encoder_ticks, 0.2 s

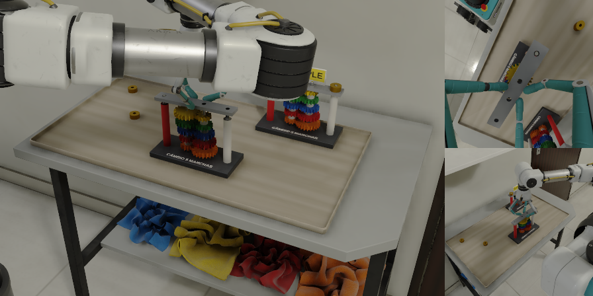R joints 83 57 -82 125 83 -93 62, 507 -221 127, 0 -1 -100, 100 10 0, 28, tips 0 -30 167, 13 9 167, -13 9 167. Torso joints 289. Base. Camera -379 -822 739, 71 43 -55, 52 -85 0
2989,2691,1116,3474,2988,989,2759,28,0,-30,167,13,9,167,-13,9,167,289,0,0,2048

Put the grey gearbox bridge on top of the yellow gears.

2978,2691,1110,3472,2973,998,2758,13,0,-21,164,13,2,165,-12,3,165,289,0,0,2048
